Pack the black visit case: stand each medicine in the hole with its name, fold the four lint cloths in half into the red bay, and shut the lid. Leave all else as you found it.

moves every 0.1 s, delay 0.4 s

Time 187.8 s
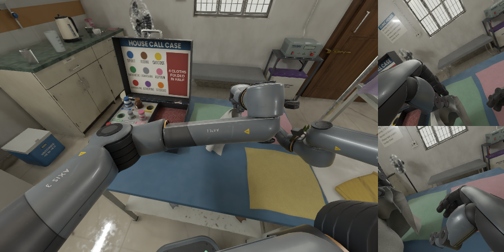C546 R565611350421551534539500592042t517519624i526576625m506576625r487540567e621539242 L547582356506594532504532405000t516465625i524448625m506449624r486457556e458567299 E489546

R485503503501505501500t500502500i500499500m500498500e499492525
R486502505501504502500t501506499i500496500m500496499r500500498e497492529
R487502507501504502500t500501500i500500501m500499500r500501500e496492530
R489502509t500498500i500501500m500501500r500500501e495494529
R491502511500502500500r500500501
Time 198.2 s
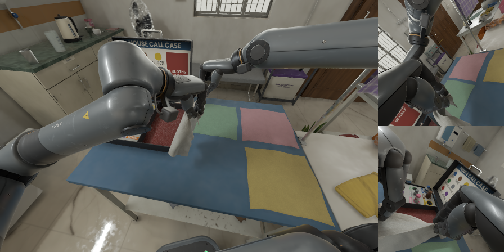C546 R512566358471595505429475566000t515536624i524548624m506548625r486543556e601509274 L505564329520595522428530437000t517465625i524448625m506450624r486457556e400571286 E489546

hold
hold
hold
hold
hold
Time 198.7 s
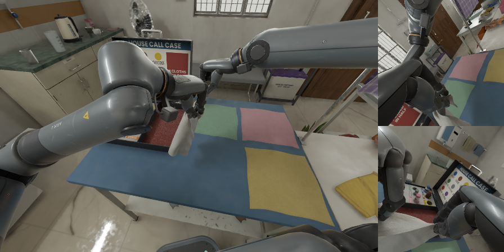C546 R512566358470595504429475566000t515536624i524548624m506548625r486543556e601509274 L505564329520595522428530437000t517465625i524448625m506450624r486457556e400571286 E489546

R503498496500500500500 L502501494499501500500
R506497490500499499500 L504502490498501501500
R508497485501497499500 L506502485497502502500
R509496482501497499500 L508502482497502502500
R510496481501497498500 L508502482497502502500
R509496481500496498500 L507502482496502502500
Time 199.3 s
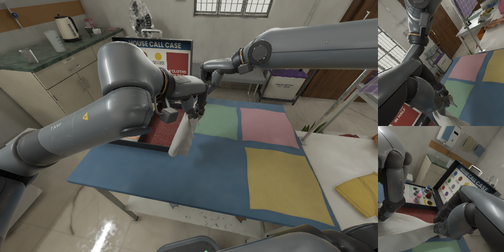C546 R513565356471596504429475565000t515536624i524548624m506548625r486543556e602510273 L505564328520596521428529437000t517465625i524448625m506450624r486457556e401571285 E489546

R509496481500496499500 L507503481496502502500
R510497482501496498500 L508504482496503502500
R511502487 L509509487496502501500
R511508494500498499500 L510514493497500500500
R509513503 L509517501498498499500
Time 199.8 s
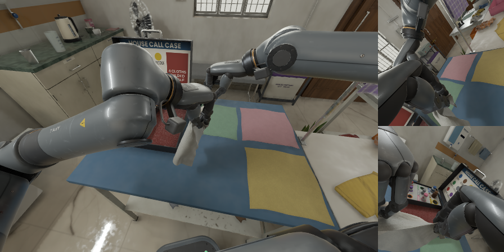C546 R517564346473596504424476560000t515536624i524548624m506548625r486543556e611518267 L509565319518597516425524438000t517465625i524448625m506450624r486457556e403569287 E489546

R507515511 L507518508499497498500
R506516513 L505518511500497497500
R506517513 L506518512500497497500
R508517512 L507519510500497497500
R509517511500500500500 L508519509500497497500
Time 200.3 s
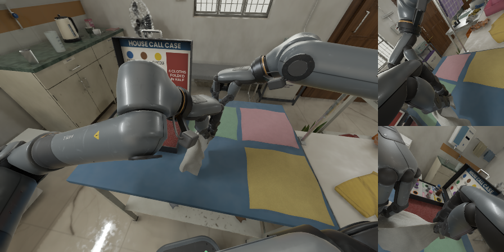C546 R523568342475597504421477557000t515536624i524548624m506548625r486543556e617529264 L513571316518598512425521437000t517466625i524448625m506450624r486457556e405571289 E489546

R510518508500499500500 L510519505500498498500
R511518505500499499500 L512519502501498498500
R512518502500499499500 L514519499501498498500
R513517500500499499500 L514518497501498499500
R513518499500499499500 L514518496501498499500
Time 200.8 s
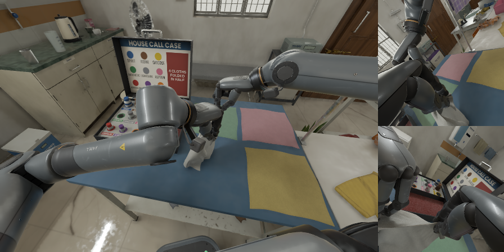C546 R527577348476597504421478556000t515536624i524548624m506548625r486543556e615525266 L517581322522597513430525433000t517465625i524448625m506450624r486457556e407578287 E489546

R513518499500499498500 L514518496502498498500
R513518500 L513518497502498498500
R513518500500499499500 L513518497501498499500
R513518499500499499500 L514518497501498499500
R513517499500499499500 L514517497501498498500
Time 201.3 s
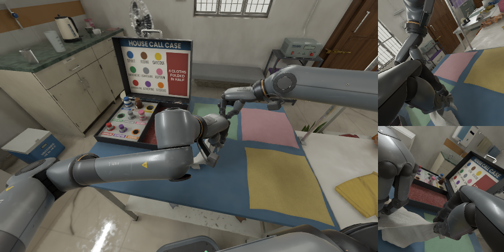C546 R533588348478597503419480554000t515536624i524548624m506548625r486543556e616527266 L524591322524596516433529431000t517465625i524448625m506450624r486457556e411585286 E489546

R510513500500499499500 L511514497
R506508500 L507509498501499499500
R503504500 L503505498
hold
hold
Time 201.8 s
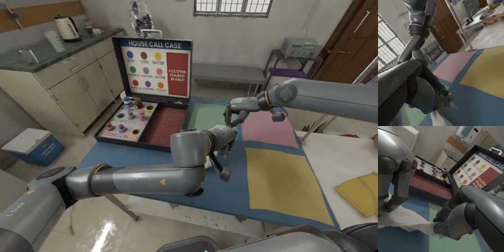C546 R540597348480598503417481553000t515536624i524548624m506548625r486543556e618532264 L531600321526594520437533430000t517465625i524448625m506450624r486457556e417591285 E489546

hold
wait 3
R504504500 L505505498499499501500
R508508499500499500500 L509509498499497501500
R512512499 L513513498499495502500
R515515499 L516515497499495502500
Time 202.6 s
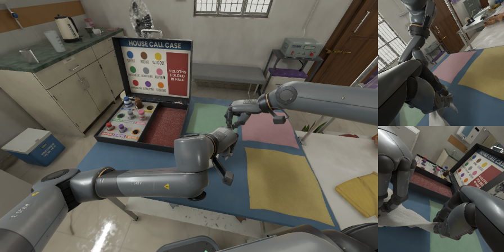C546 R541599348480598503417482553000t515536624i524548624m506548625r486543556e619532264 L533601320527594521438534429000t517465625i524448625m506450624r486457556e418593284 E489546

R516516499501499500500 L517516497499495502500e520505503
R515515499 L517516497499494502500e520504503
R515515499 L517516496500494501500
R515516499500499500500 L516517496500494501500
R515517498 L516517497499494502500
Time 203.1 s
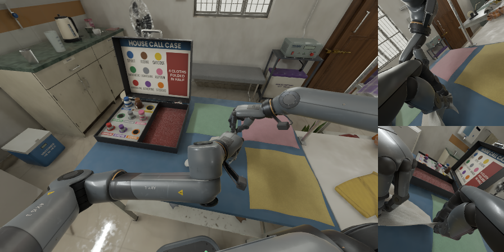C546 R547605347480598503416482551000t515536624i524548624m506548625r486543556e620536262 L538607320523595521442531424000t517465625i524448625m506450624r486457556e425596284 E489546

R514517499 L516517497498494503500
R513518500e501505499 L515518497497495504500
R510518500 L513518497497495505500
R507515500 L510514498497496504500
R505510500 L507509498498497502500
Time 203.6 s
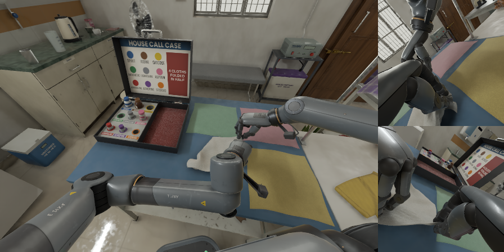C546 R555614346480598503415481550000t515536624i524548624m506548625r486543556e623543259 L547616318518596522450528418000t517465625i524448625m506450624r486457556e436599285 E489546

L503505498499499501500
hold
hold
R500500501
R500500501
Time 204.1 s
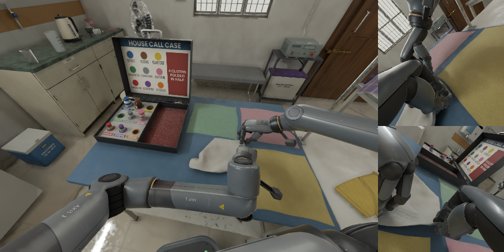C546 R559622345480598503415481550000t515536624i524548624m506548625r486543556e623547259 L552623318510598519455521413000t517465625i524448625m506450624r486457556e446600284 E489546

Li499512495m500506497
Lt501486495i500505498m500499499r500501503
Lt500501498i501491500m500487501r500501505
Lt500511499i502482500m500482501r500503507
Lt500514499i502482498m500482500r500501506
Lm500489500r500501505
Lt500505500r500500504
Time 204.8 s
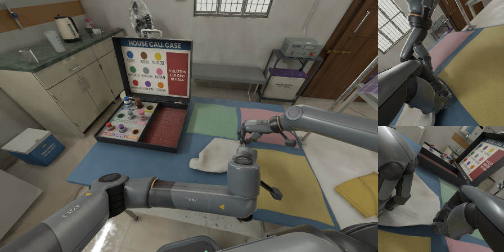C546 R559622345480598503415481550000t515536624i524548624m506548625r486543556e623547259 L552624318510598519455521413001t517466625i524448625m506449624r486457557e446600284 E489546

Li500499500r500501502
hold
hold
L498494498500501501500
L496487497500503501500
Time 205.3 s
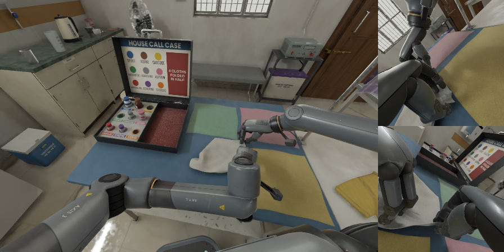C546 R559622346480598503415481550000t515536624i524548624m506548625r486543556e623547259 L552624317510598518455521413034t516478623i526428624m506428624r487459566e447600284 E489546

L492482496501504501500
L488481495501505501500e487493506
L487484494503509503500
L487489494505512504500
L485492493506512505500
L482493492506512505500
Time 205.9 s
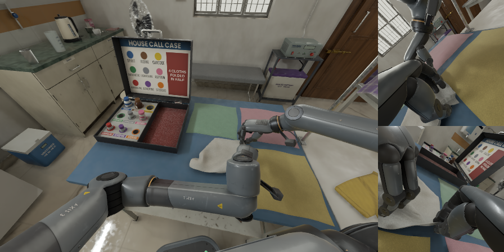C546 R559622346480598503415481550000t515536624i524548624m506548625r486543556e623547259 L550619316510598519451521415034t516478624i526428624m506428624r487460566e445599285 E489546

L481493492506513505500
L480492493506513505500
L481492493506512505500
L482493493506512505500
L486494494504509504500
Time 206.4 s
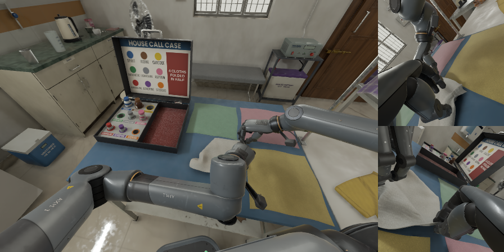C546 R559622346480598503415481550000t515536624i524548624m506548625r486543556e623547259 L542612313507596526434524429034t516478624i526428624m506428624r487460566e434594288 E489546

L491496496503506502500e487490501
L495498499
hold
hold
hold
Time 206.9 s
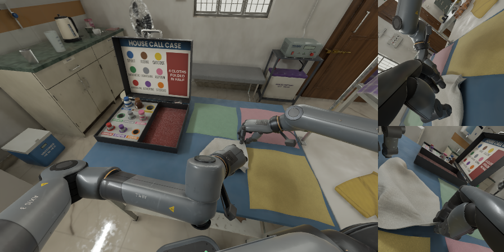C546 R559622346480598503415481550000t515536624i524548624m506548625r486543556e623547259 L532608309505593535418524449034t516478624i526428624m506428624r487460566e421589288 E489546

R498493500500501500500 L497499500501502501500
R497485501499502500500 L493499500502503502500
R496478501499503500500 L489498500503504502500
R495473501499504500500 L487497500504505502500
R495472502499505500500t504520493 L487497500504506502500
